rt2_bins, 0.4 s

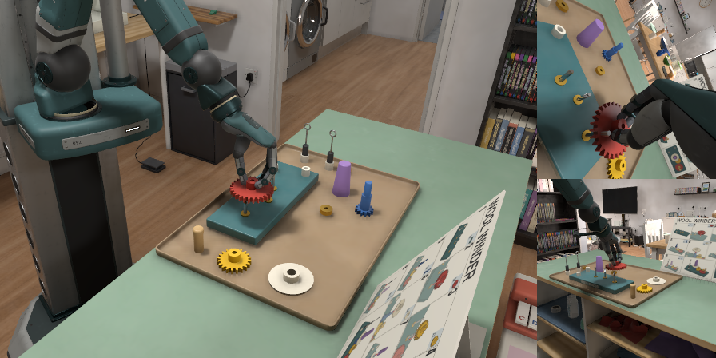R 497 203 117, 18 -19 -97, 74 68 1, 15, tips 15 27 125, 21 57 125, 4 57 126. Camera 1184 -316 640, -67 54 -52, 61 79 4

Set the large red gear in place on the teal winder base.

0 120 124 126 129 128 128 255 128 128 128 128 128 128 128 128 128
